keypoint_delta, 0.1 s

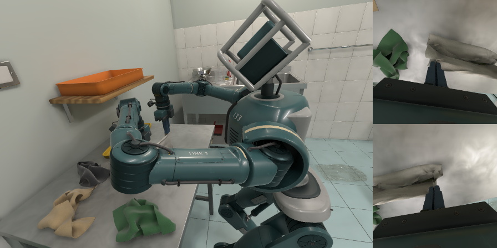R -136 386 771, 0 100 -1, 36 1 93, 2. L -211 387 557, 0 100 0, 36 0 93, 2. Base. Camera 1330, -4 42 91, 99 10 0

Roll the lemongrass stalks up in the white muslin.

R497496502499500496503500504 L497498501502500504499500496 B500500500
